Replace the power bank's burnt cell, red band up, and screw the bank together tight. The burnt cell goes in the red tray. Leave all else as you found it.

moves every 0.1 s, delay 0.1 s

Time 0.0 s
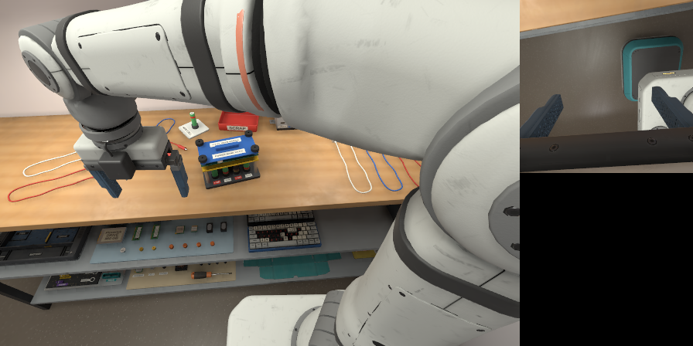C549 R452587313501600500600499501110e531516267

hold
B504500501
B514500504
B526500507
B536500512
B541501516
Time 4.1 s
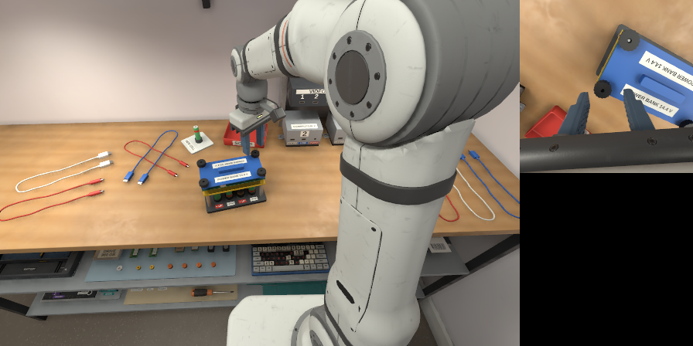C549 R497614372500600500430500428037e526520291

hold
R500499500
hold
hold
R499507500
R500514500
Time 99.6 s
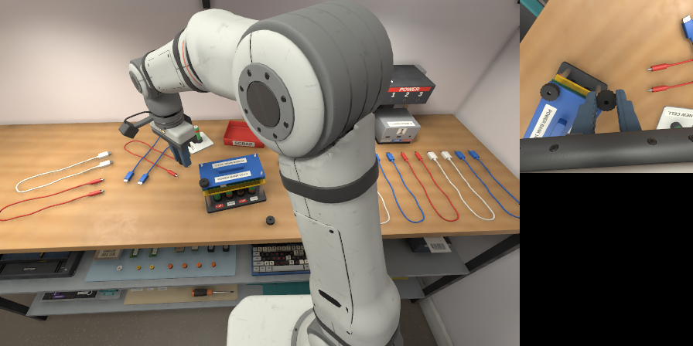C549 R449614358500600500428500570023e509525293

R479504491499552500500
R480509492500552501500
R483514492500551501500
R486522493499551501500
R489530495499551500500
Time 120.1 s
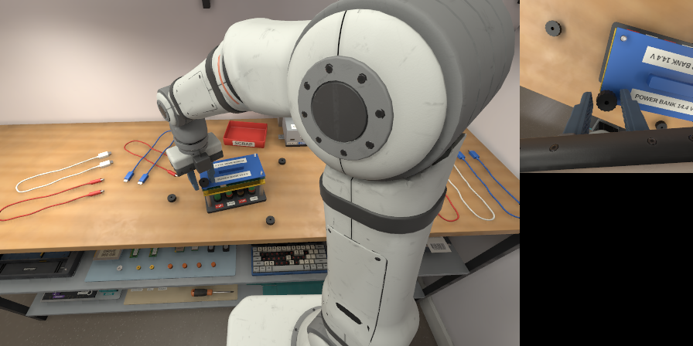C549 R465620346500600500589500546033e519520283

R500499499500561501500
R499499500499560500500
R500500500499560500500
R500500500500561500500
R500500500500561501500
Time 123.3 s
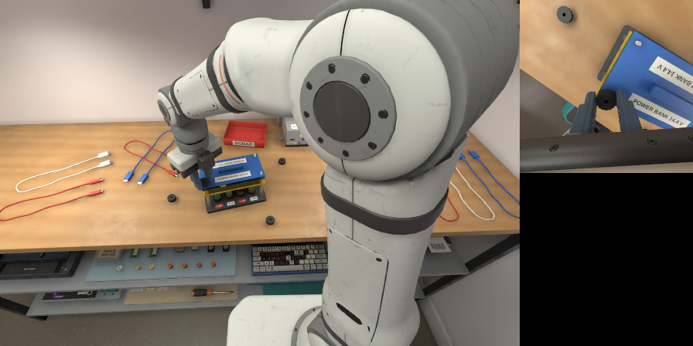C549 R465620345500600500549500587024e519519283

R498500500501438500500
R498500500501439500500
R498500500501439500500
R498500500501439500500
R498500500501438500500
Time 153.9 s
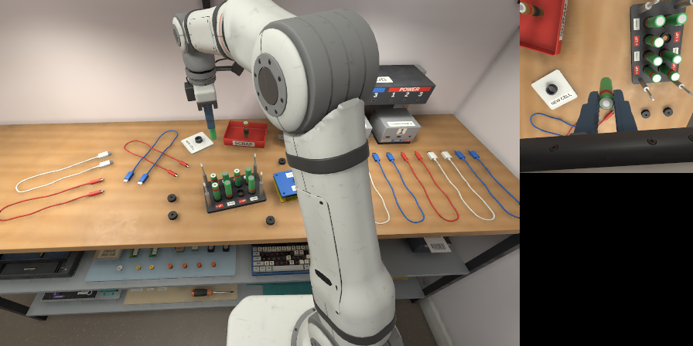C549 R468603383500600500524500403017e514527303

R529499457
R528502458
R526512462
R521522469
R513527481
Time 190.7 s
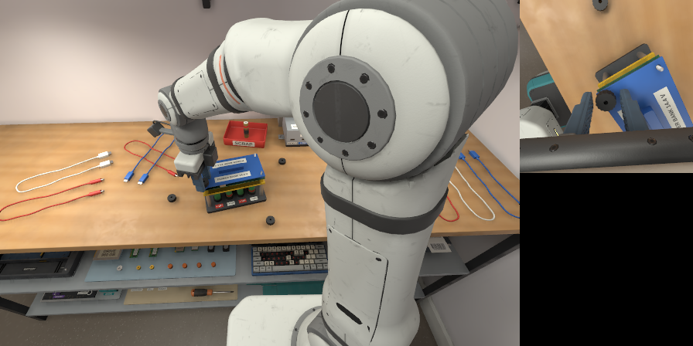C549 R465620346500600500499500600033e519519283

R500500500500439500500
R500500500500440500500
R500500500501440499500
R500500500501439499500
R500500500500439500500
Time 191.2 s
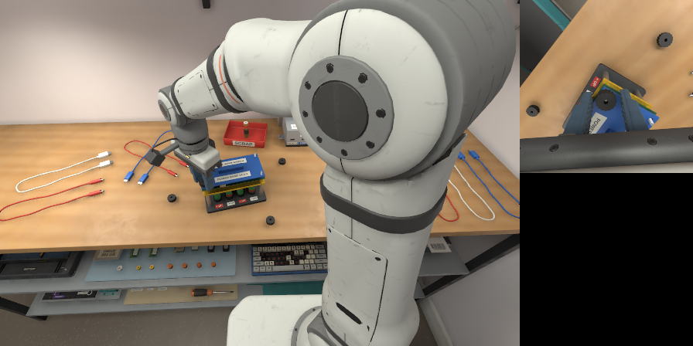C549 R465620346500600500416500554033e519519283

R500500500500439500500
R500499500500443500486
R500499500500462500500
R500500500500484500500
R500500500500496500500
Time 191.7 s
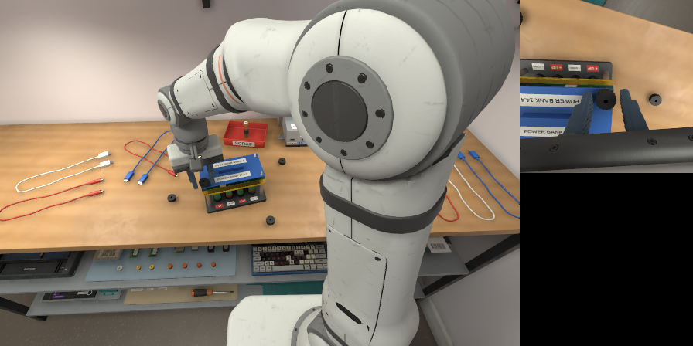C549 R465620346500600500409500458024e519520283

hold
hold
R500500500500500500495
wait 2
R500500500500525500500
R500500500500550500500
R500500499500561500500
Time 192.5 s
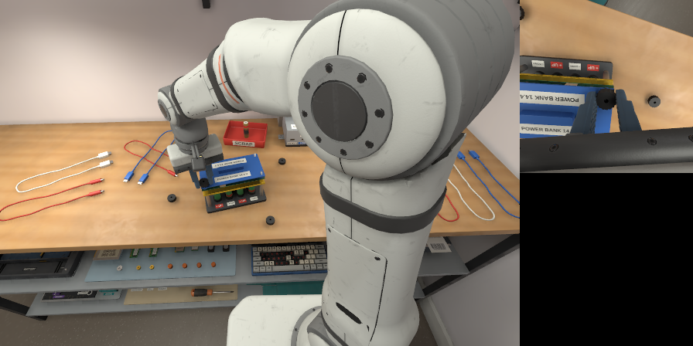C549 R465620346500600500405500468023e519520283

R500500499500561500500
R499500499500561501500
R499500499500561501500
R499500500500562501500
R499500500500562501500
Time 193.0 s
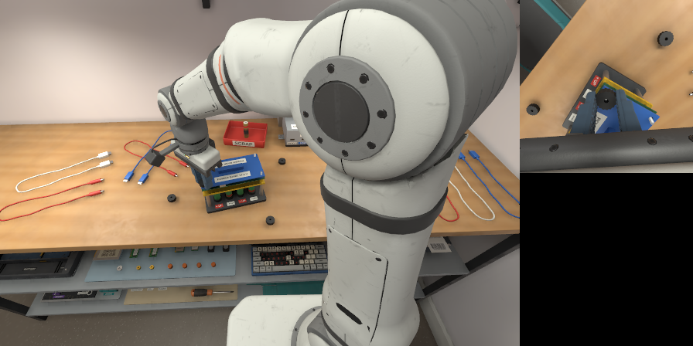C549 R465620346500600500438500578023e519519283

R499500500500561501500
R498500500500561501500
R498500500500562501500
R498500501500562501500
R498500501500561501500
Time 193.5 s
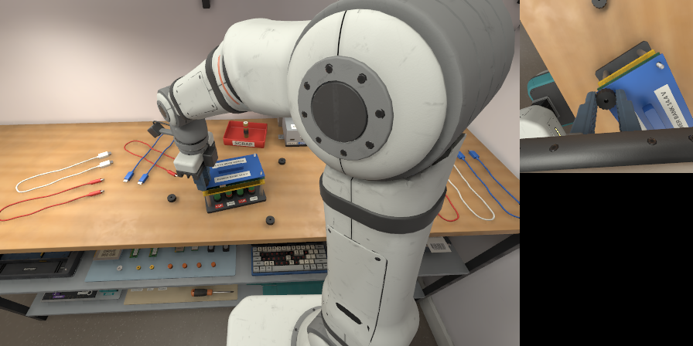C549 R465620345501600500544500590023e519520283

R499500501500561502500
R499500501500561501500
R499500501500562501500
R499500502500562501500
R499500502500561501500
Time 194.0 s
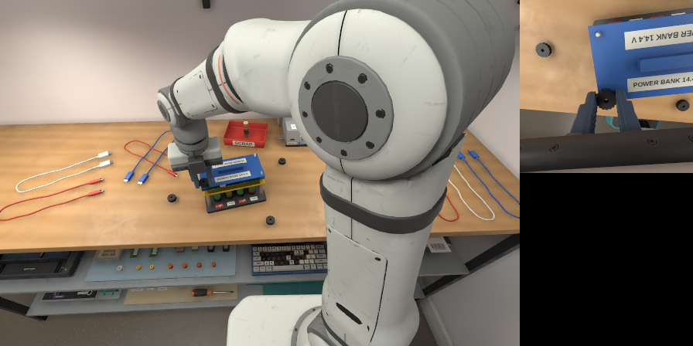C549 R465620345500600500599500511023e519519283

R500500502500561501500
R500500502500562501500
R500500501500562501500
R500500501500561501500
R501500501500561500500
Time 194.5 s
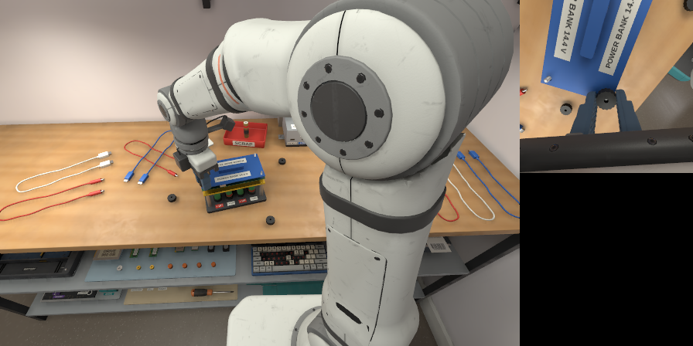C549 R465620345500600500553500415023e519520283

R501500501500557500510
R501500501500535500500
R501500500500508500500
R500500500501476500500
R500500500501452500500
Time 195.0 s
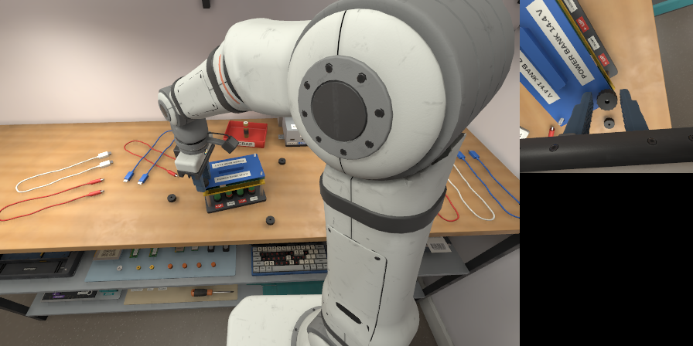C549 R465621346500600500483500401033e519520283

R500500500500441500500
R499500500500440499500
R500500500501439499500
R500500500500439500500
R500499500500439500500
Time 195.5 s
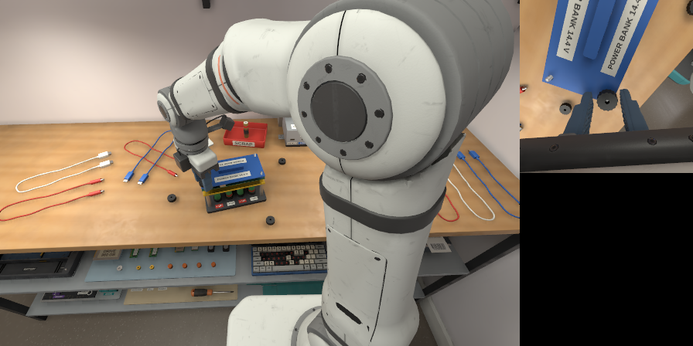C549 R465621346500600500580500441033e519519283

R500500500500439500500
R500500499501439499500
R500500500501439499500
R500500500500439500500
R500500500500440500500
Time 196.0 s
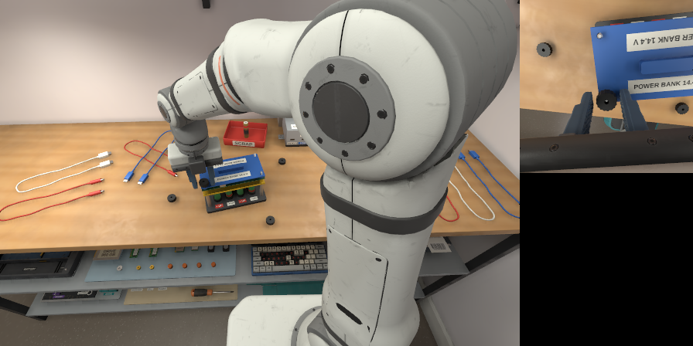C549 R465621346500600501589500546033e519519283

R500499500500440499500
R500499500501439499500
R500500500500439500500
R500500500500439500500
R500500500501439500500
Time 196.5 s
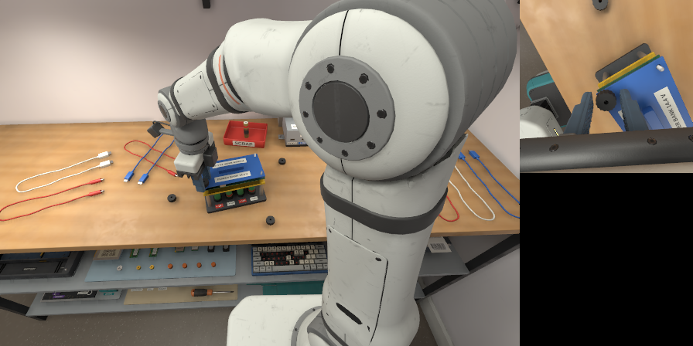C549 R465620346500600500510500599033e519519283

R500500500501439499500
R500500500501439499500
R500500500500440500500
R500500500500440500500
R500499500500439500500
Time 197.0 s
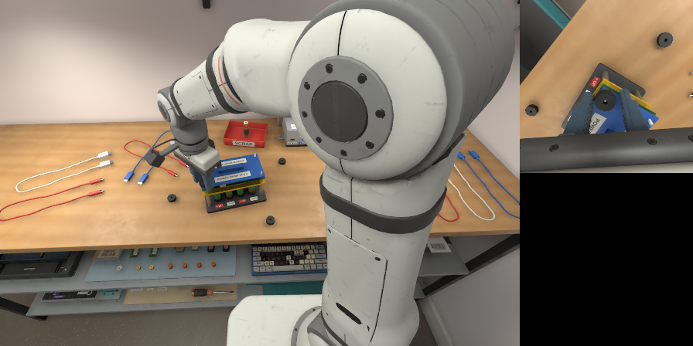C549 R465621346500600500410500544033e519519283

R500500500501439499500
R501500500501443500481
R500500500500462500500
R500500500500484500500
R500500500500496500500
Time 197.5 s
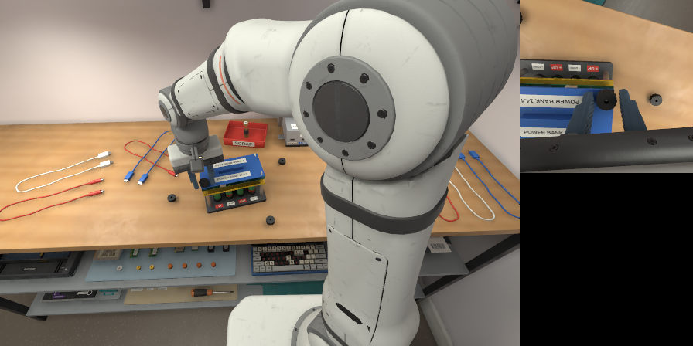C549 R465621346500600500409500460026e519520283

hold
hold
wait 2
R500500500500522500500
R500500500500545500500
R500500500500555500500
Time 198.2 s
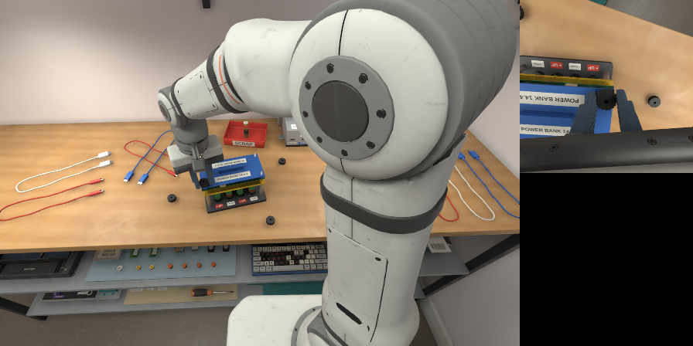C549 R465621346500600500403500476024e519519283

R500500500500555500500
R500500500500555501500
R499500500500555501500
R499500500500555501500
R499500500500555501500
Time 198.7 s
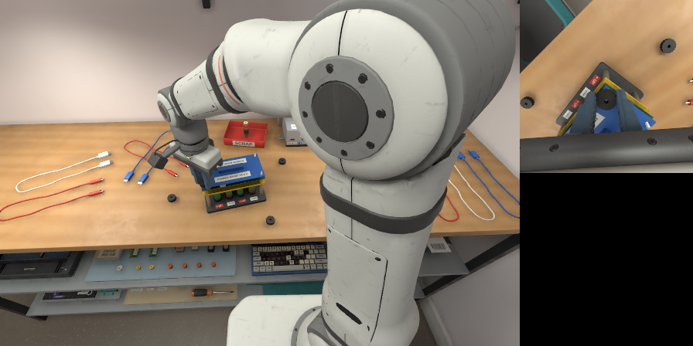C549 R465621346501600500421500562024e519520283

R499500500500556501500
R499500500500556501500
R499500500500555502500
R499500500500555502500
R499500501500555501500
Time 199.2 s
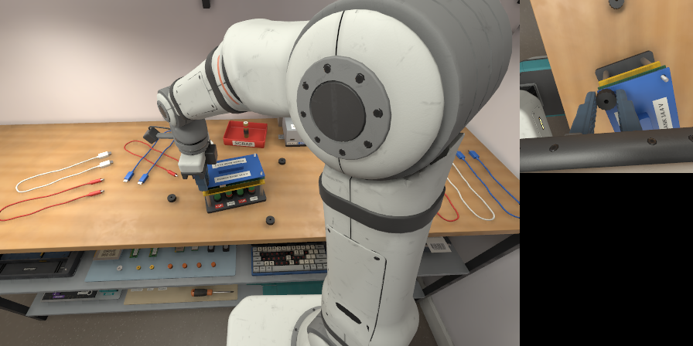C549 R465621346500600500510500599024e519520283

R499500501500555501500
R499500501500556501500
R499500501500556501500
R499500501500555501500
R499500501500553501500
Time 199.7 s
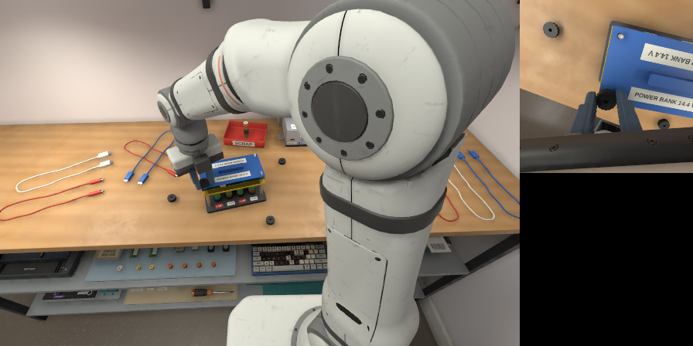C549 R465621346501600500594499535024e519520283

R499500501500546501500
R500500501500538501500
R500500501500534501500
R500500501500533501500
R500500501500533501500
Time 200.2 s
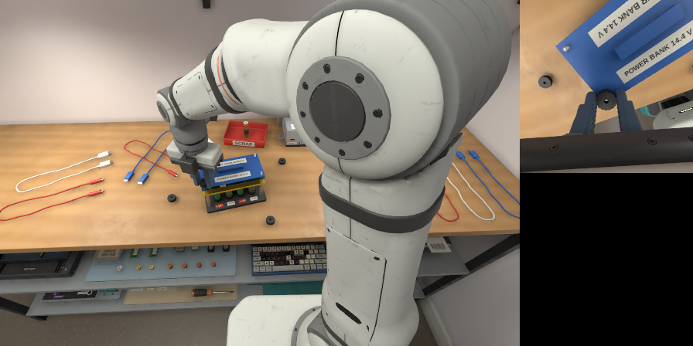C549 R465621345501600500594499467024e519520284

R500500501500532501500
R500500501501532501500
R500500501501533501500
R500500501501533501500
R500500501501532501500
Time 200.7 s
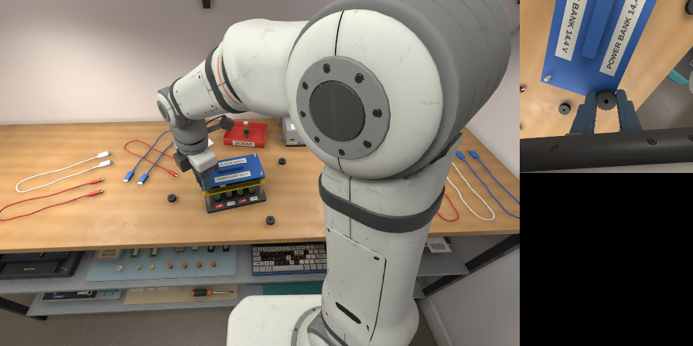C549 R465621345500600500560499420024e519520284

R500500501500525501500
R500500500500492500500
hold
hold
hold
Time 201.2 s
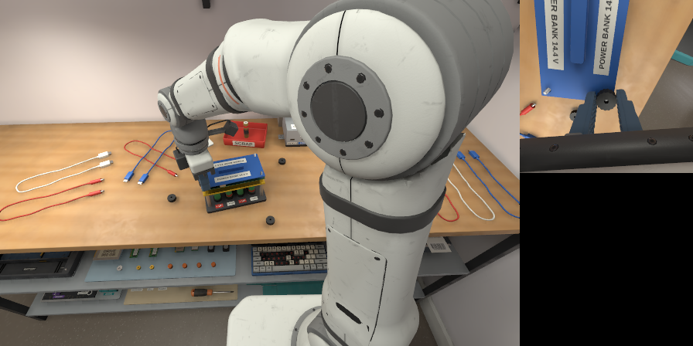C549 R465621345500600500546500411024e519520283

R500500500500500500500
R500500500500500500510
hold
hold
hold
R501496500500499500500
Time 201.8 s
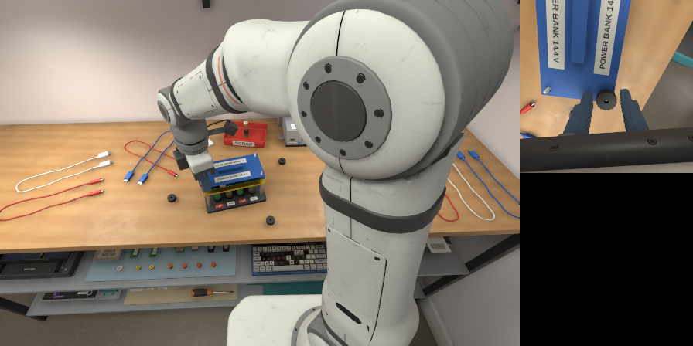C549 R465621345500600500546500411033e519520283

R502485501500497500500
R507478506500493500504
R522485519500486500500
R537494531500480500500
R544499536500478500500
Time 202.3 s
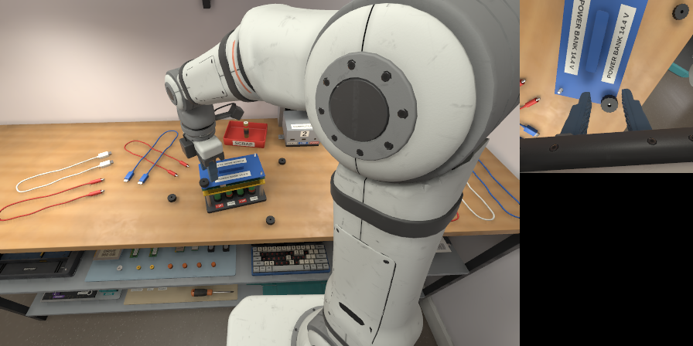C549 R473614353500600500563500422037e523519283

R544500536500477499500
R544500536500477499500
R545500536501478499500
R545500536501478500500
R544500536501477500500
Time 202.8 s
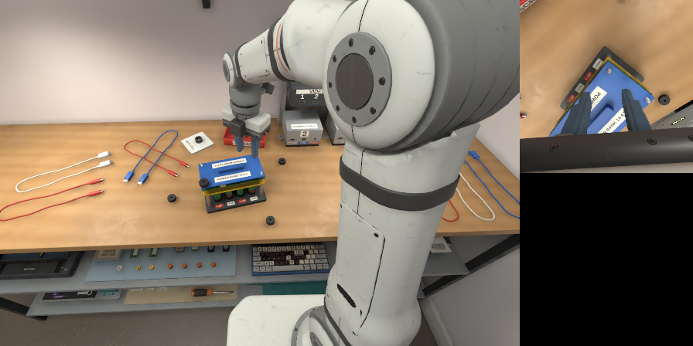C549 R497614372500600500589500454037e527520291

R544501537500477499500
R543505535500476499500
R539517532500473499500
R531531525501469499500
R517544515501469499500
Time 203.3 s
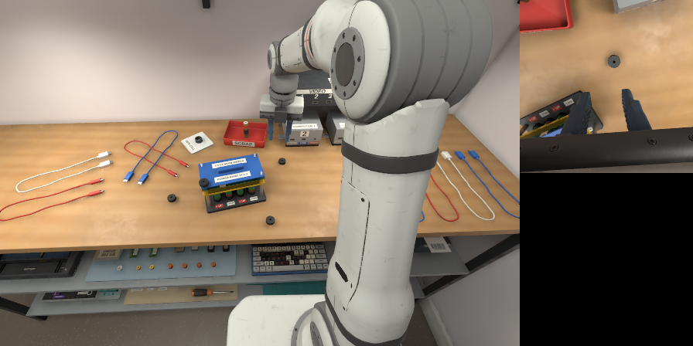C549 R518621388500600499600500500037e530525304

R506549505501472500500
R501542501500478500500
R500529500500485500500
R500514500
R500504499501498500500
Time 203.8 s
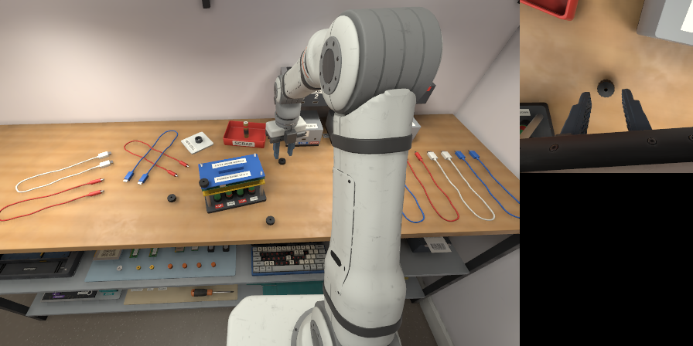C549 R519639390500600499594501533037e530530313

hold
hold
R499507500
R499514500500500499500
R500518500
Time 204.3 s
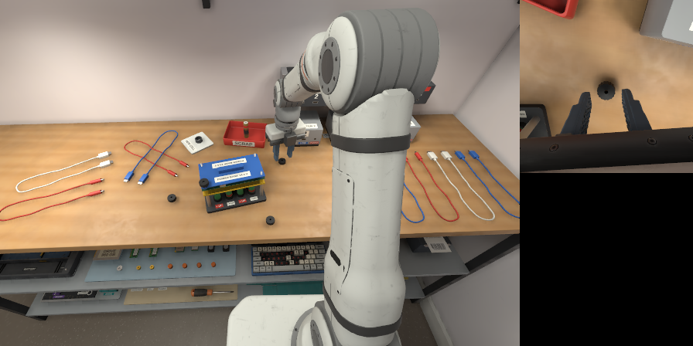C549 R519641390500600500594500534037e530530313

R500515500
R500509500
R500503500
hold
hold
R500499500500500500482
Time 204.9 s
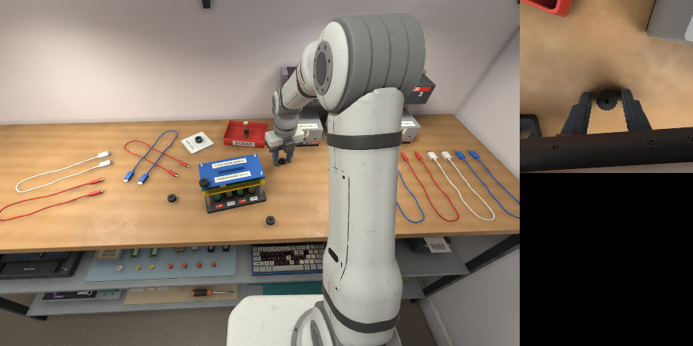C549 R519646390501600500594499534037e529532316

hold
hold
R500500500
hold
hold
R500500500500500500494
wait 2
R500488500500495500500
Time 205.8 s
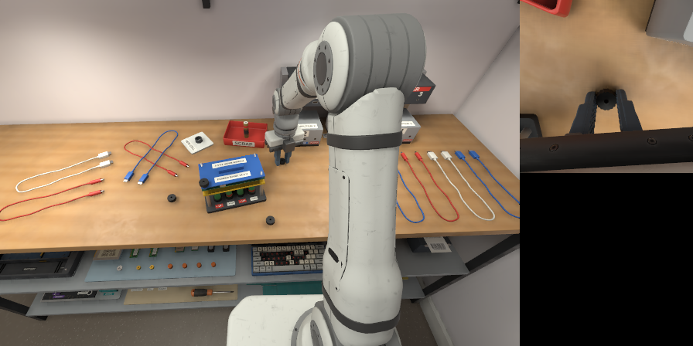C549 R519646390501600500594499534024e529532316

R500475500500488500500
R500460500500475500500
R500453499499463500500
R498450498499455500500
R496454496500451500500
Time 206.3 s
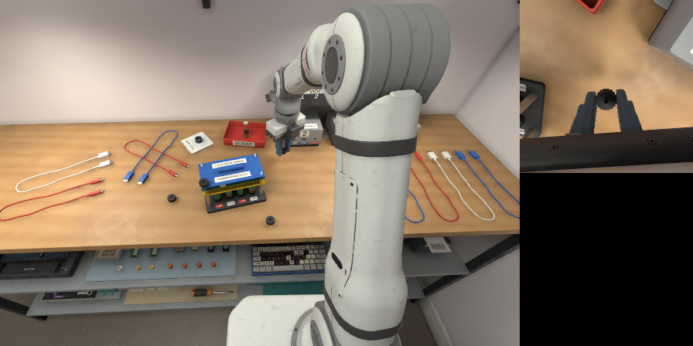C549 R519631390500600500577500564024e530527309

R492465493500449500500
R488476489500448499500
R484485486500447499500
R482491484500447500500
R482496483499448500500
